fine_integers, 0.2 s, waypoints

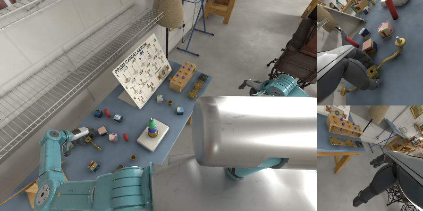R 479 -316 201, 0 0 -100, 100 0 0, 96, tips 15 -12 123, 21 106 124, 4 106 125. L 404 555 16, 0 0 -100, -75 66 0, 44, tips 15 -17 124, 24 -77 125, 7 -76 125. Base. Camera 15 162 875, 56 -3 -83, -9 -100 -3
47878,-31605,20095,22193,22224,6,9600,1501,-1200,12308,2122,10562,12426,403,10632,12533,40416,55496,1551,-12932,28601,-9,4444,1507,-1708,12404,2376,-7659,12522,662,-7646,12500,0,0,0

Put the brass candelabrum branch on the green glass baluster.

47875,-31606,20088,22195,22225,3,9600,1500,-1198,12308,2123,10560,12426,403,10630,12534,40413,55497,1571,-12932,28600,-18,3462,1507,-2204,12404,2376,-7168,12522,662,-7152,12499,13,-9,1
